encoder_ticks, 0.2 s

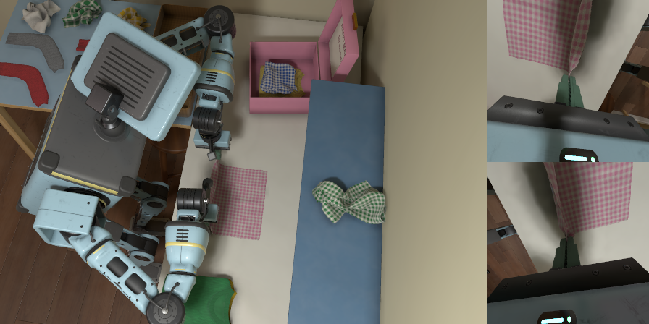R joints 113 40 -88 134 79 -89 4, 374 -120 868, 10 7 -99, 99 -1 10, 2. L joints 132 37 -108 134 83 -73 6, 375 116 868, 11 -6 -99, -99 1 -11, 2. Torso joints 366. Base. Camera 578 -639 2399, -7 43 -90, 99 13 -1
3335,2503,1052,3572,2945,1040,2092,2,3555,2468,824,3570,2997,1218,2119,2,366,0,0,2048

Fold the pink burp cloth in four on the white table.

3343,2499,1065,3522,2979,1039,2045,0,3557,2469,836,3522,3038,1214,2063,0,366,0,0,2048
